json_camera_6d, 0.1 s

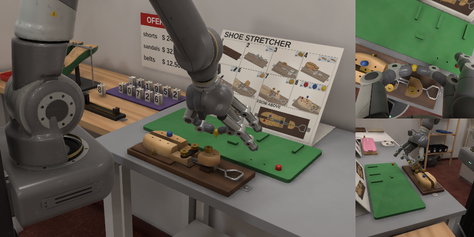R 101 33 1095, 21 65 73, 93 11 -36, 8, tips 0 -18 158, 30 99 174, 0 14 160, -30 101 173. Camera 547, 1 -92 -39
{"arm": {"position": [0.101, 0.033, 1.095], "rotation": [0.313, -0.752, 0.581, 0.926, 0.107, -0.361], "gripper": 0.008, "thumb": [0.000, -0.018, 0.158], "index": [0.030, 0.099, 0.174], "middle": [0.000, 0.014, 0.160], "ring": [-0.030, 0.101, 0.173]}}

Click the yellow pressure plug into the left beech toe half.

{"arm": {"position": [0.047, 0.034, 1.097], "rotation": [0.042, -0.773, 0.633, 0.997, -0.004, -0.071], "gripper": 0.000, "thumb": [0.000, -0.012, 0.155], "index": [0.030, 0.096, 0.176], "middle": [0.000, 0.006, 0.156], "ring": [-0.030, 0.096, 0.176]}}
